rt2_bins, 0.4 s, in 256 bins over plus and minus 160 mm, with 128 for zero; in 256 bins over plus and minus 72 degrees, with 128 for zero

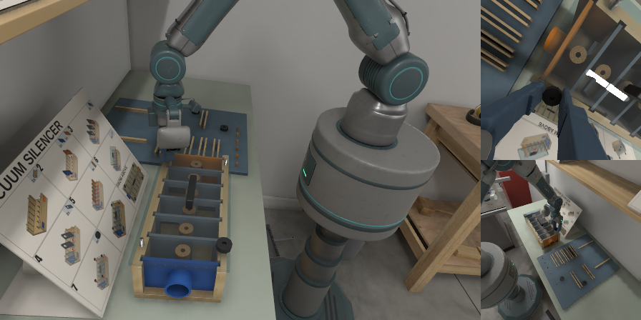R 557 171 126, 0 0 -100, -43 90 0, 29. Base. Camera 353 820 621, 2 -81 -58, -98 -12 14

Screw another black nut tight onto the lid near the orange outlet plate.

0 137 127 128 128 128 40 196 128 128 128
